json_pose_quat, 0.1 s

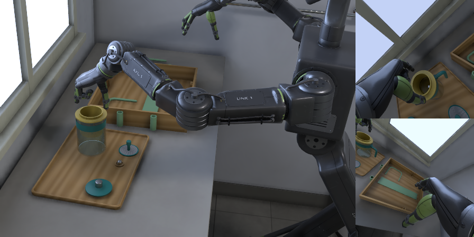R 447 -207 307, 0 0 -100, 100 0 0, 96, tips 15 -12 123, 21 106 124, 4 106 125, -13 107 122, -28 104 102. L 695 184 186, 0 0 -100, -100 -1 0, 56, tips 15 2 125, 15 -95 125, 6 -43 74, -10 -41 65, -21 -39 59. Camera 117 1432 991, 20 -83 -53, -96 -27 6
{"right": {"position": [0.447, -0.207, 0.307], "rotation": [0.001, -0.707, -0.707, 0.000], "gripper": 0.096, "thumb": [0.015, -0.012, 0.123], "index": [0.021, 0.106, 0.124], "middle": [0.004, 0.106, 0.125], "ring": [-0.013, 0.107, 0.122], "little": [-0.028, 0.104, 0.102]}, "left": {"position": [0.695, 0.184, 0.186], "rotation": [0.000, 0.711, -0.703, 0.003], "gripper": 0.056, "thumb": [0.015, 0.002, 0.125], "index": [0.015, -0.095, 0.125], "middle": [0.006, -0.043, 0.074], "ring": [-0.010, -0.041, 0.065], "little": [-0.021, -0.039, 0.059]}}

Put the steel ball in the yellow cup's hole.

{"right": {"position": [0.447, -0.208, 0.307], "rotation": [0.001, -0.708, -0.707, 0.000]}, "left": {"position": [0.669, 0.195, 0.189], "gripper": 0.039, "thumb": [0.015, -0.009, 0.125], "index": [0.015, -0.082, 0.125], "little": [-0.021, -0.040, 0.059]}}
